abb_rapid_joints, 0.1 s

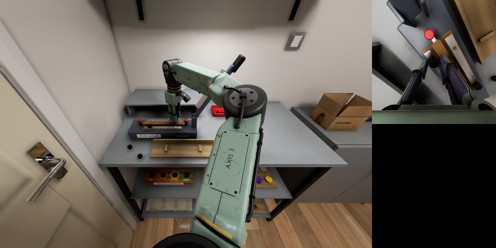R joints 31 114 -99 71 -64 89 164, 830 59 93, 0 0 -100, -82 58 0, 29. Torso joints 617. Base. Head 0 38. Camera 242 1 509, 78 1 -62, 1 -100 0
MoveAbsJ [30.8,114.1,-99.5,71.4,-64.3,89.4,163.5], vmax, fine, tool0;
g_MoveTo 28.8;
Set_torso [617.0];
Set_base [0.0,0.0,0.0];
Set_head [0.5,38.5];

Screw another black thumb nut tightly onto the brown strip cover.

MoveAbsJ [31.0,113.3,-98.3,71.4,-65.4,90.1,152.4], vmax, fine, tool0;
Set_base [0.1,-0.1,0.0];
